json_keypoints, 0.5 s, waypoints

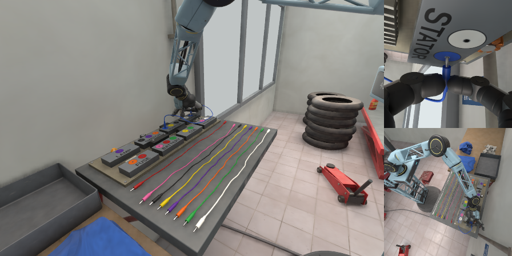R 844 -397 59, 10 -73 -67, 99 14 -1, 1, tips 0 -15 158, 30 107 171, 0 9 160, -30 95 176. Base. Camera 416 526 378, 39 -84 -39, -91 -40 -5
{"arm": {"points": [832.6, -308.8, 140.1, 833.9, -398.3, 59.4, 855.1, -395.2, 59.2], "thumb": [0.0, -15.4, 158.0], "index": [30.3, 107.3, 170.8], "middle": [0.0, 9.3, 160.4], "ring": [-30.3, 95.2, 176.3]}, "base": [0.0, 0.0, 0.000]}

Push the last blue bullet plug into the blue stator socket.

{"arm": {"points": [831.7, -304.2, 138.9, 834.1, -393.0, 57.6, 853.9, -390.2, 57.5], "thumb": [0.0, -3.5, 150.8], "index": [30.3, 108.6, 170.1], "middle": [0.0, -9.7, 148.2], "ring": [-30.3, 95.9, 175.5]}}
